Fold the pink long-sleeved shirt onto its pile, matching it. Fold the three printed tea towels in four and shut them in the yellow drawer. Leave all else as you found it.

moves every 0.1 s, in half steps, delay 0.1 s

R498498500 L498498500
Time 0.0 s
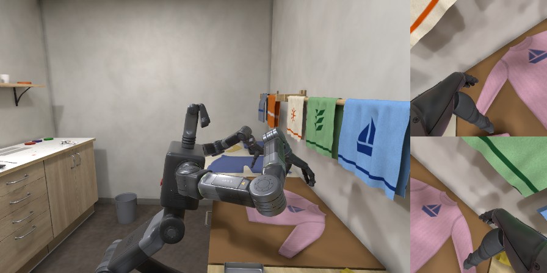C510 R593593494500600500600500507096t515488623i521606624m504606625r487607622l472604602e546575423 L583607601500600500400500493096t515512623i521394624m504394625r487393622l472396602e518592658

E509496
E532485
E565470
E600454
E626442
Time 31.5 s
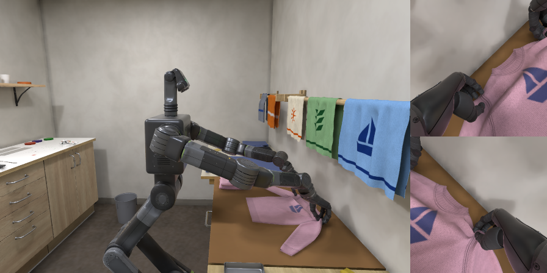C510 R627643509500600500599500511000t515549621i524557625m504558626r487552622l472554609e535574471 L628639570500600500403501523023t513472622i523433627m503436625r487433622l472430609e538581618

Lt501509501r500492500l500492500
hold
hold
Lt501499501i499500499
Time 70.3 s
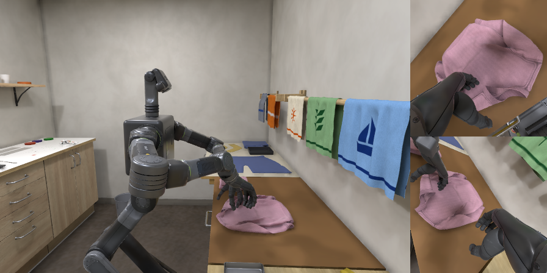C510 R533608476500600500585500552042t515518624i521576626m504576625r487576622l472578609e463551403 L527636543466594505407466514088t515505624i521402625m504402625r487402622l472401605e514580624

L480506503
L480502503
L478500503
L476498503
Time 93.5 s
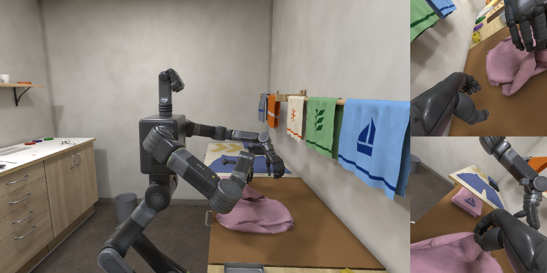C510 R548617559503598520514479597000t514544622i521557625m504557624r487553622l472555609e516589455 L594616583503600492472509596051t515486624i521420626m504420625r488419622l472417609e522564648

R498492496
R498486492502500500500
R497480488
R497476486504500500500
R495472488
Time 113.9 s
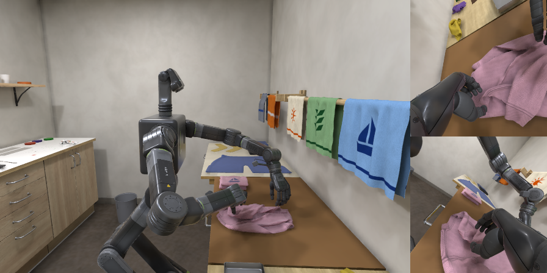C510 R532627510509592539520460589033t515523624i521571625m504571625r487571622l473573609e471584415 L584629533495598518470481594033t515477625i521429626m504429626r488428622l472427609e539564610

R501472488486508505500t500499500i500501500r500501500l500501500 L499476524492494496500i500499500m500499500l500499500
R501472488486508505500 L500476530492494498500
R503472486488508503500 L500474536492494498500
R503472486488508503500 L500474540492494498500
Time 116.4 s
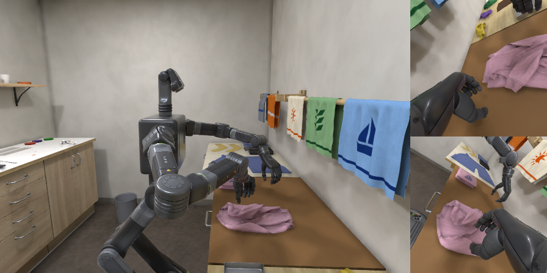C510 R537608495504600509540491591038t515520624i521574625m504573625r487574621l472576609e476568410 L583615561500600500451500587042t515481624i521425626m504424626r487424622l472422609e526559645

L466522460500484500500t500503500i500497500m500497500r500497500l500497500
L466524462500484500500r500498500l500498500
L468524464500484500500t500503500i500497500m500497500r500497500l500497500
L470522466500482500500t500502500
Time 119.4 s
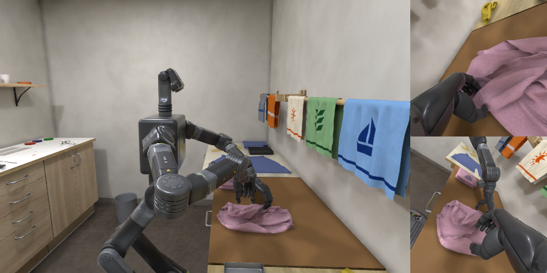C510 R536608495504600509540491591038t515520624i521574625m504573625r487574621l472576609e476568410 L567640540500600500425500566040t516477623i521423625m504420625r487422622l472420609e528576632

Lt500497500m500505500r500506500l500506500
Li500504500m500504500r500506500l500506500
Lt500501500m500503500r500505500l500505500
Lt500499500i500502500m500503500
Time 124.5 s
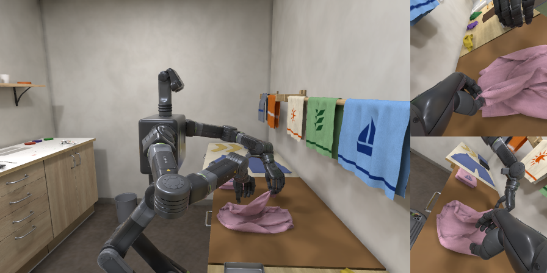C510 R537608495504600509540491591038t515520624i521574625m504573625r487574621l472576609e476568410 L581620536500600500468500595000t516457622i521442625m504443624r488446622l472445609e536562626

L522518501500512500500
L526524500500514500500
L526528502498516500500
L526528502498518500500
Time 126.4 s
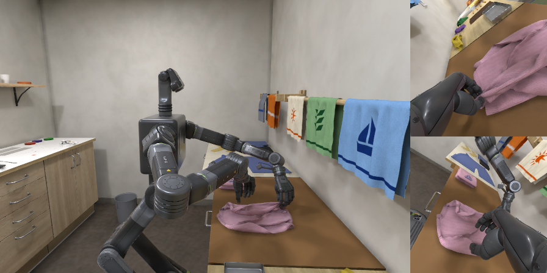C510 R537608495504600509540491591038t515520624i521574625m504573625r487574621l472576609e476568410 L592636536500600500489500599000t516458622i521442625m504443624r488446622l472444609e536573611

Lt499509502i500496501m500496501r500493500l500493500
hold
hold
Lt500504500i500497500m500497500r500496500l500497500
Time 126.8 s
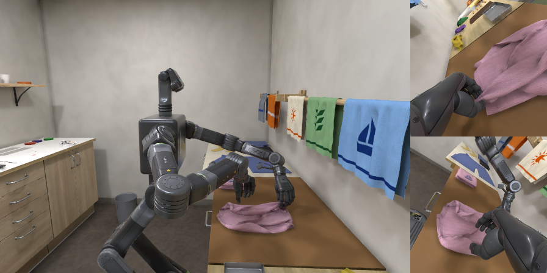C510 R537608495504600509540491591038t515520624i521574625m504573625r487574621l472576609e476568410 L592636536500600500489500599012t515466624i521439626m504440625r487439622l472437609e536573611

Lt500503500r500497500
L498496502
hold
L498496502t500503500i500497500m500497500r500497500l500497500
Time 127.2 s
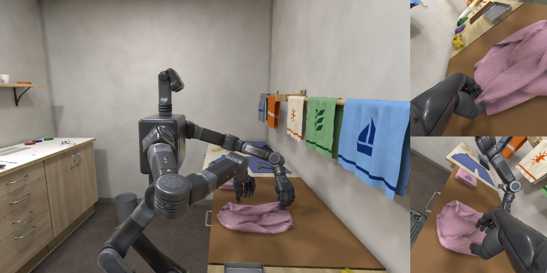C510 R537608495504600509540491591038t515520624i521574625m504573625r487574621l472576609e476568410 L592636536500600500489500599018t515470624i521437626m504437625r487436622l472434609e536573611

hold
L498496502
Lm500499500
L498494502t500503500i500497500m500497500r500497500l500497500
L498492502
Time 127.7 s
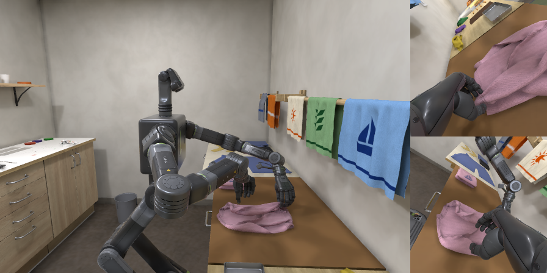C510 R537608495504600509540491591038t515520624i521574625m504573625r487574621l472576609e476568410 L592635536500600500489500599024t515473624i521434626m504434625r487433622l472431609e536573611

L498486502t500505500i500496500m500496500r500496500l500495500
L496480504t500503500m500497500
L496474504t500504500i500496500m500496500r500496500l500496500
L498470506t500503500m500497500e505480510
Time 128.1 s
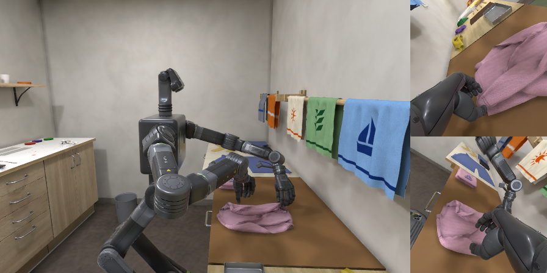C510 R537608495504600509540491591038t515520624i521574625m504573625r487574621l472576609e476568410 L592633536500600500489500599032t515477624i521430626m504430625r487429622l472427609e537572612

L498470506t500505500i500495500m500496500r500496500l501496500
L496472506m500497500
L494474506500498500500m500497500r500497500l500497500
L494476508500492500500
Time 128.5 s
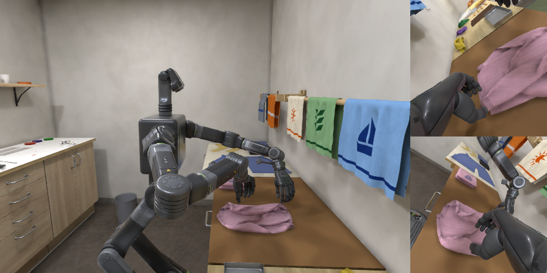C510 R537608495504600509540491591038t515520624i521574625m504573625r487574621l472576609e476568410 L592628537500600500489500599041t515481624i521425626m504425625r487425622l473422609e537568614

L493480510500488500500t500502500i500499500m500498500r500498500
L489480513500486500500l500499500
L485480517500486500500i500498500l500499500
L481480519500486500500
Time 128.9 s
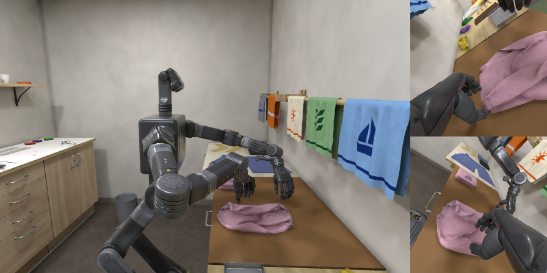C510 R537608495504600509540491591038t515520624i521574625m504573625r487574621l472576609e476568410 L591625538500600500482500598045t514483624i521423626m504423625r487423622l472421609e537566618

L479480523500486500500t501501500m500499500r500499500l500499500
L477480525500486500500l500499500
L476480530500484500500t500502500i500499500m500498500r500498500l500498500
L472482532500484500500
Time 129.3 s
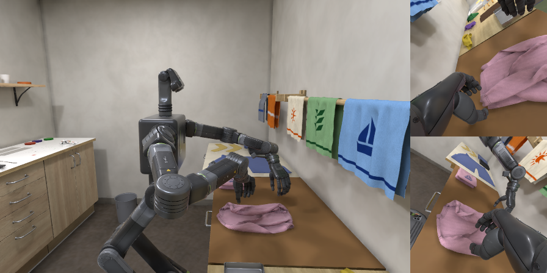C510 R536608495504600509540491591038t515520624i521574625m504573625r487574621l472576609e476568410 L587621542500600500473500596047t515484624i521422626m504422625r487422622l472420609e535564626

L468482534500486500500t500502500i500498500r500498500l500498500e483482547
L466484536498486500500e481480549
L464482538498486500500m500499500
L462482542500486500500
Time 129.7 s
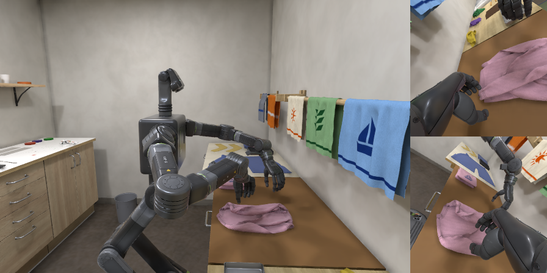C510 R537608495504600509540491591038t515520624i521574625m504573625r487574621l472576609e476569410 L581618549500600500462500593051t515486624i521420626m504421625r487420622l472418609e530559638

L460482542500486500500t500502500i500499500m500498500r500499500l500499500
L459484545500486500500
L457486547500486502500i500498500r500498500l500498500
L457486549500486502500
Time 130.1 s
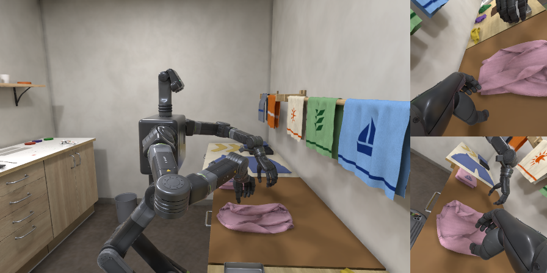C510 R536608495504600509540491591038t515520624i521574625m504573625r487574621l472576609e476569410 L575615556501600500455501589053t515487624i521420626m504419625r487419622l472417609e526558645

L464488538500488500500
L479492521
hold
hold
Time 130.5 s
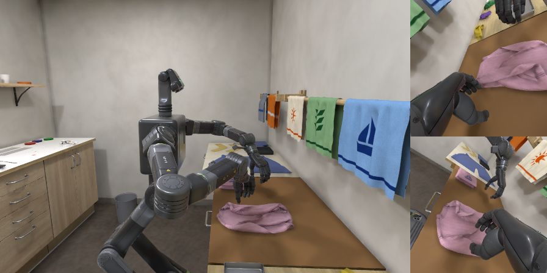C510 R536608495504600509540491591038t515520624i521574625m504573625r487574621l472576609e476569410 L568613563501600500448501585054t515488624i521418626m504419625r487418622l472415609e520556653

hold
hold
R512502501500498500500 L504500496500502500500
R526506500500496500500m500499500 L509502489500504500500
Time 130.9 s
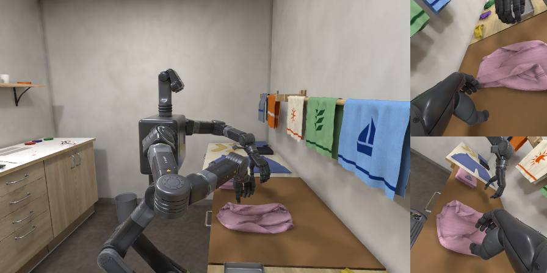C510 R536608495504600509540491591038t515520624i521574625m504573625r487574621l472576609e476569410 L568613563500600500448500585054t515488624i521418626m504419625r487418622l472415609e520556653

R542512497502492500500i500499500 L515504481500508500500
R552514497504492500500i499500500r500499500l500499500 L521506475500510500500
R564518496504490498500t500504500i500498500m500499500 L524508470500510500500
R570520496504488498500t500501500l500498500 L526510468500512500500
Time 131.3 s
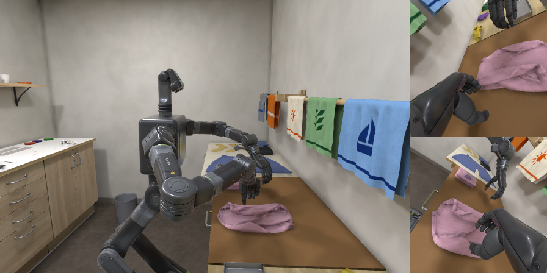C510 R543611494503599510536490593037t515520624i521573625m504573625r487574621l472576609e481572413 L571614560500600500452500588054t515488624i521418626m504419625r487418622l472415609e523557649

R576524495504486498500t500502500i500498500m500499500r500499500 L528512466500514500500
R576526495504486498500t501506499i500496499m500497499r500498500 L528512466500516500500
R576526495504484498500t500501500i500499500m500499500 L528512464500516500500
R572526496504484498500t500505500i500497500m500498500l500499500 L526512466500516500500e525508454
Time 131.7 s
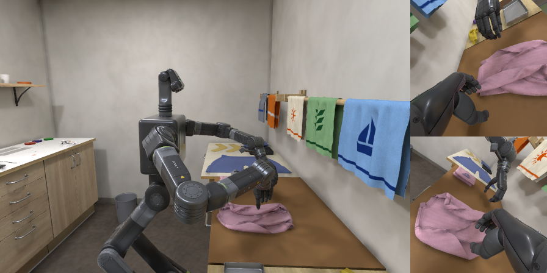C510 R558615494503599513528487595032t515524624i521571625m504571625r487572621l472574609e490578419 L577617553500600500460500592054t515488624i521418626m504419625r487418622l472415609e528559642

R568524498504484498500t500499500i500501500m500500501 L524514468500516500500e523508455
R562524498504486498500t500504500i500498500m500498500r500499500l500498500 L522514473500514498500
R554526499502486498500t500498500i500500501m500499500 L521514475500514498500
R548526497502486498500t500499501r500498500l500498500 L519514477500516500500
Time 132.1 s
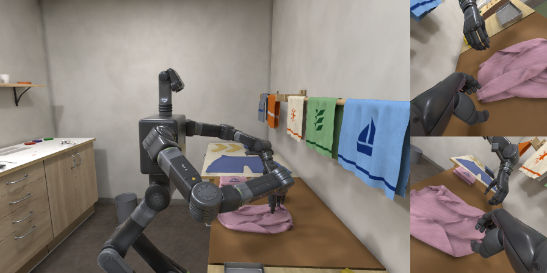C510 R571621493502599516518484597028t515526624i521569625m504570626r487571621l472573609e500582428 L582620547499600500470499595054t515488624i521418626m504419625r487418622l472415609e532561633

R542526499504486498500 L517514479500516500500
R538524500504486498500t500499500i500499499 L513516481500516500500
R530526500504486498500m500499500 L511516485500514498500
R524524501502488500500 L507514488500512500500
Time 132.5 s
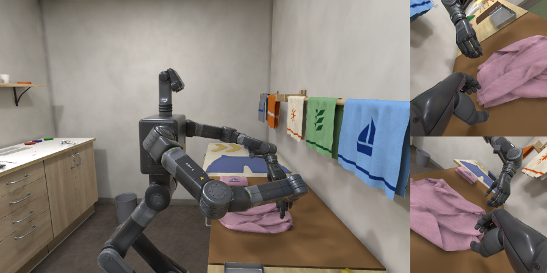C510 R580626493501598519508481598029t515525624i521569626m504569625r487569621l472571609e508583436 L585623543499600501480499598054t515488624i521418626m504419625r487418622l472415609e535564626

R518524503502492500500 L505516490
R516524503t500501500 L506516492
R512528503 L506518492
R512526503 L506516494500500498500
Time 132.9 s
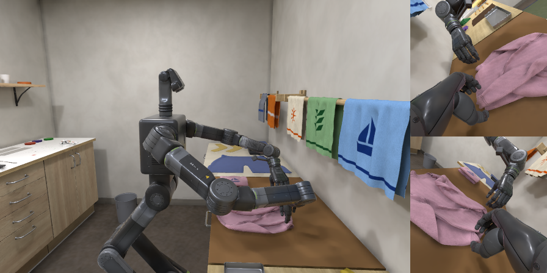C510 R584631493500598521502479598028t515525624i521568625m504568625r487569621l472571609e513584443 L587626540499600501485499599054t515488624i521418626m504419625r487418622l472415609e536566622

R510526505 L504518492
R510526503 L504518494
R506524504 L502518496
R504522504 L500516498
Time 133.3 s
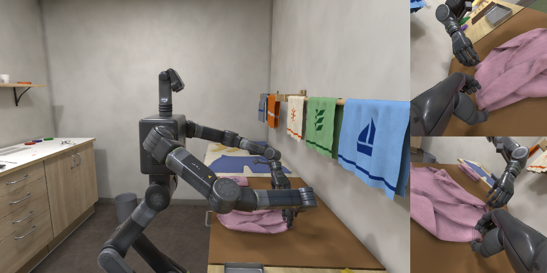C510 R587637493500598521502479598027t515526624i521568625m504568625r487569621l472571609e515585447 L588630539500600501485499599054t515488624i521418626m504419625r487418622l472415609e536569619

R502518506 L500514498
R502516506 L498512498
R500514504 L500510500
R500510502 L498508502
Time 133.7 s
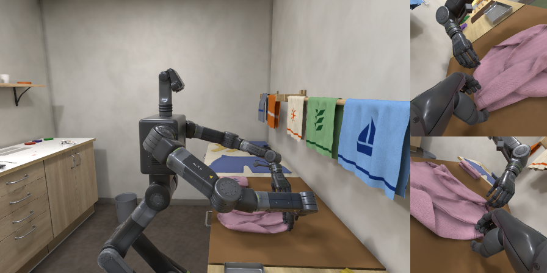C510 R588641494500598521503479598027t515526624i521568625m504568625r487569621l472571609e516586450 L589633538500600501485499599054t515488624i521418626m504419625r487418622l472415609e536570618

R498504502
L498500500
Rt499499501
hold
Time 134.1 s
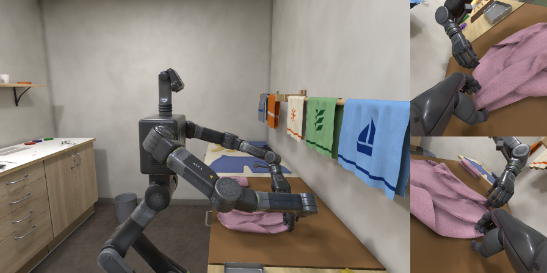C510 R588642494501598520503480598026t516527624i521568625m504568625r487569621l472571609e516586451 L589635538500600501485499599054t515488624i521418626m504419625r487418622l472415609e536571617

Rt499498501
Rt499500500m500499500r500496501l500496500 Lt500497500i499501500m500501500r500503500l501503500
Rt500506499i500498500m500498500r500494501l500494500 L498500502t500493500i499503500m500502500
Rt500510497i500496499m500497499 L498502502t500495500i500505500m500505500r500505500l500504500
Rt500513497i500494499m500496499 Lt500499500i500501500m500501500l500504500
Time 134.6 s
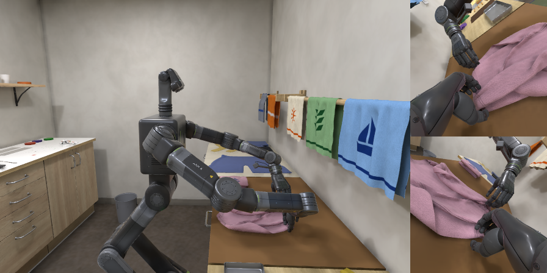C510 R588642494500598520503480598025t516527624i521568625m504567625r487566622l472568609e516586451 L589635538500600501485499599051t515485624i521419626m504419625r487420622l473418609e536571617

Rt500510497i500494499m500496499r500498499l500498500 L500500500t500495500i500503500m500502500
L498498500t500499500r500503500l500503500
Rt500503500m500498500r500497500l500497500 Lt500494499i500505499m500503499r500505500l500505500
Ri500498500m500498500 Lt500499500i500503500m500504500r500502500l500502500
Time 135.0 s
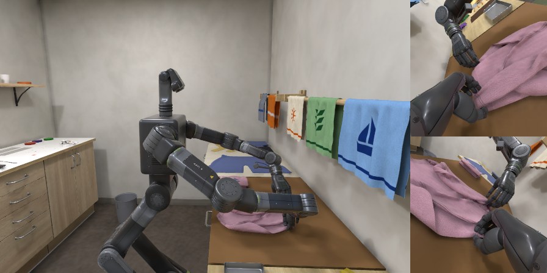C510 R588643494500598521502479598007t516540621i521561624m504563624r487562621l472564609e516586451 L589636538500600501485499599043t515481624i521423626m504422625r487423622l473422609e536572617

Rt500500501i500499500r500498500 L498500502t500497500i500502500m500501500r500504500l500504500
Rt500498501r500497500l500498500 Lt500501500m500501500r500499500l500499500
Rt500497501l500498500 Lt500498500i500502500r500503500l500503500
Rt500496502i500501501r500499500l500499500 Lt500494499i500504499m500502499r500504500l500503500
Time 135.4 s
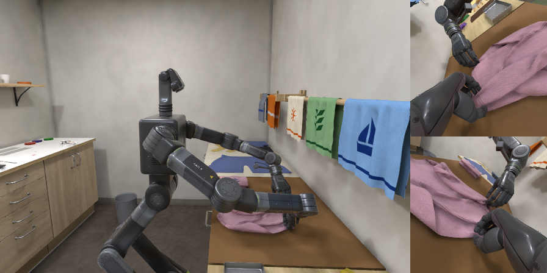C510 R588643494500598521503479598005t516541622i521560624m504561624r487559622l472562609e516586451 L589636538500600501485499599038t515478624i521426625m504425625r487427622l472426609e536572617

Rt499493502i500502501m500501501r500503500l500503500 Lt500499500i500503500m500504500r500501500l500501500
Rt499492502i500503501m500502501r500505500l501505500 Lt500497500i500502500m500501500r500503500l500503500
Lt500502501i500500501m500500501r500498500l500499500
Rt500493501 Lt500499500i500501500m500500501r500502500l500502500
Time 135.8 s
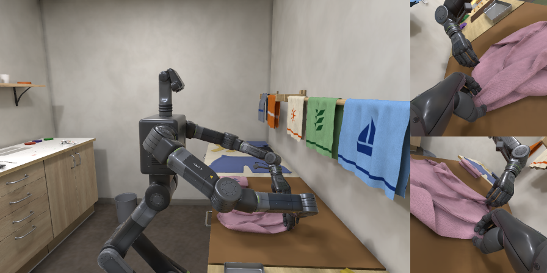C510 R588642494500598521503479598011t515536623i521561625m504562625r487561622l472563609e516586451 L589636538500600501485499599032t515476624i521429625m504428625r487429622l472427609e536572617

Rt500495501i500499500m500499500r501500500l500499500 Lt500494499i500504499m500502500r500503500l500503500
Rt500495501r500499500 Lt500499500i500502500m500505500r500502500l500501500
Lt500498500i500502500m500501500r500503500l500503500
Lt500502501i500500501m500502500r500499500l500499500
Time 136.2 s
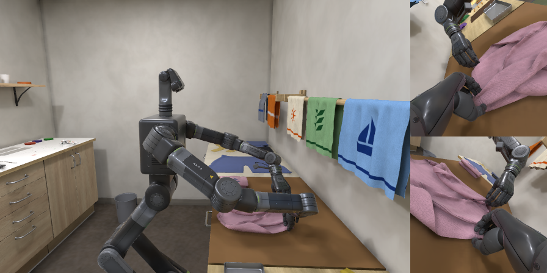C510 R588642495500598521503479598014t515533624i521562625m504562625r488562622l473564609e516586451 L589636538500600501485499599027t515472624i521432625m504429625r487432622l472430609e536572617

Rt500498501i500499500m500499500r500499500l500499500 Lt500498500i500502500r500503500l500503500
Rt500501500r500495500l500495500 Lt501493499i500504499m500503499r500504500l500504500
Rt500506498i500497499m500498499 Lt500501500i500501500m500501500r500502500l500502500
Rt501512496i500494498m500497498r500496500l500496500 Lt500497499i500503499m500502499r500503500l500503500
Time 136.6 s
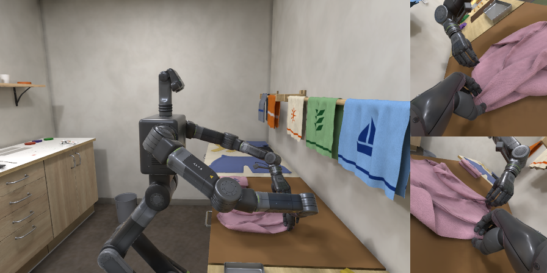C510 R588642494500598521503479598012t515534624i521561625m504561625r487559622l472561609e516586451 L589636538500600501485499599022t516470624i521435625m504432625r487435622l472433610e536572617

Rt501512496m500497499 Lt500493498i500505499m500503499l500503500
Rt501507498 Lt501487497i500508498r500503500
Li500505499
Rt500504499i499497499m500499500r500499500l500499500 Li500504499m500502500r500502500l500501500
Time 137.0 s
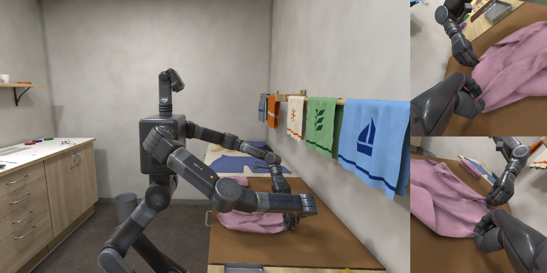C510 R588643494500598521503479598000t516542621i521557624m504558624r487557622l472558609e516586451 L589636538500600501485499599009t516462622i521440624m504434624r487438622l472436610e536572617

Rm500498500 Lt500497499m500503500r500502500l500502500
Rr500499500l500499500 Li500502500
Rt501504499r500499500l500499500 Lt500498500i500502500m500502500r500502500l501502500
Ri500496499r500499500 Lt500498500i500502500m500502500
Rt501505498i500495499r500499500l500499500 Lt500497500i500503500r500502500l500502500
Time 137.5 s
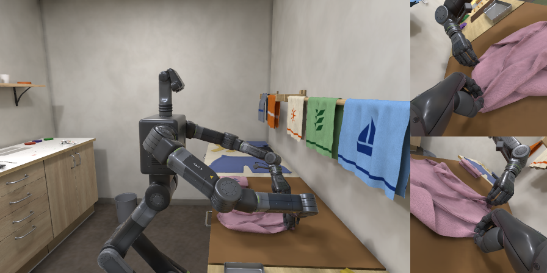C510 R588643494500598521503479598000t515543621i520557624m504557624r487555622l472557609e516586451 L589636538500600501485499599003t516458621i521443624m504438624r487441622l472439610e536572617

Rm500498499r500499500 Lm500502500r500502500
Rr500499500l500499500 Lt500496499i500504499m500502500r500502500l500502500
Lt500495499i500505499m500502500r500502500l500502500
Lm500502500r500502500l500502500
Lt500495498l500502500
Lt500494498i499506498m500502500r500502500l500502500
Lm500502500l500502500
hold
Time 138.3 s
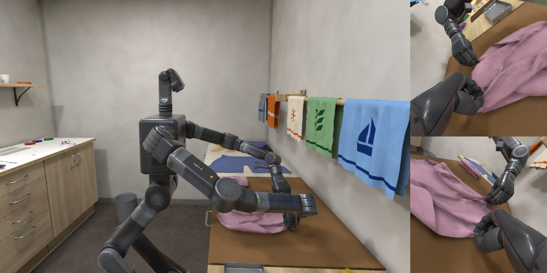C510 R588643494500598521503479598000t516543621i521557624m504556624r487554622l472556609e516586451 L589636538500600501485499599000t516457622i521443625m504442624r487445622l472443610e536572617

Lt501493498i500507498r500501500
Lm500501500l500501500
Lr500501500
R498494500500502500500 L498494500t501493497i500508497m500502499r500502500l500501500
R496486498498504500500e495494484 L496486502500498500500t500492497
R494476496498506500500e490492473 L494476502500496500500l500501500e501482510
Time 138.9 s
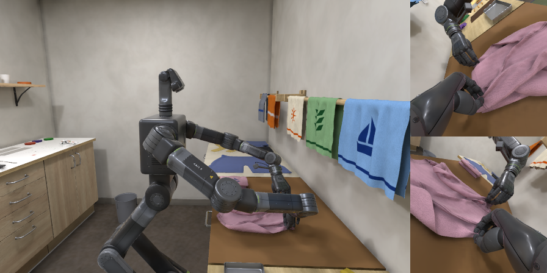C510 R588642494500598520504480598000t516543621i521557624m504556624r487554622l472556609e516586450 L589635538500600501485499599000t516457622i522444625m504444624r487448622l472445610e536571617

R492466494496510498500 L492466506498494500500e503476518
R489460491496512498500 L490462507498492500500
R487460487496514500500 L489462511498492500500
R487462485496516502500 L487464513500492500500
